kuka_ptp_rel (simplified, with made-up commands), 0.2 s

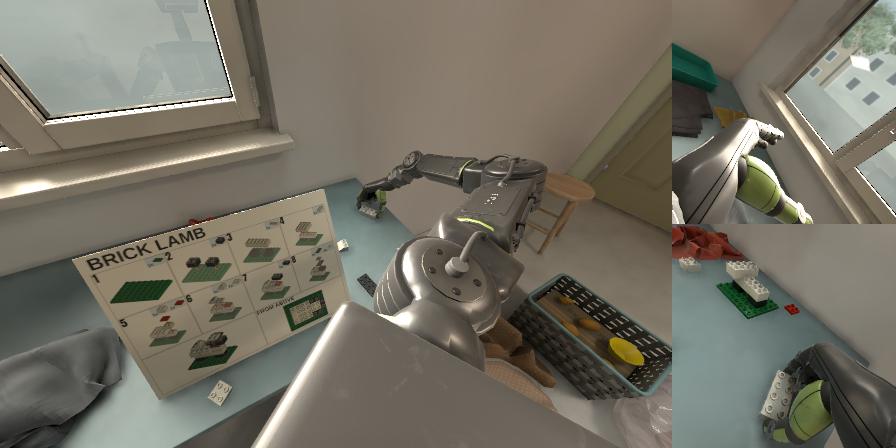R joints 98 107 -119 69 137 -52 -50, 277 -653 759, 2 28 -96, 100 -8 0, 40, tips 15 8 124, 15 83 125, 6 44 74, -10 40 66, -22 39 59. L joints 29 31 2 134 33 -71 100, 510 202 1088, 62 -77 -12, -78 -63 -2, 96, tips 15 12 123, 21 -106 124, 4 -106 125, -13 -107 122, -28 -104 102. Torso joints 309. Head -59 44. Camera 62 -72 1282, 37 -61 -70, -86 -52 0

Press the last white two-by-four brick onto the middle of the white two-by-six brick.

R: PTP_REL {A1 -0.29, A2 0.06, A3 0.69, A4 0.11, A5 -0.35, A6 -0.26, A7 0.39}
R: GRIP(23.1)
R: SET_thumb({thumb_x 1.5, thumb_y 23.2, thumb_z -6.0})
R: SET_index({index_x 2.4, index_y -22.5, index_z -6.9})
R: SET_middle({middle_x 0.0, middle_y 0.0, middle_z -1.6})
R: SET_ring({ring_x 0.0, ring_y 0.0, ring_z -1.5})
R: SET_little({little_x 0.4, little_y 0.0, little_z -1.1})
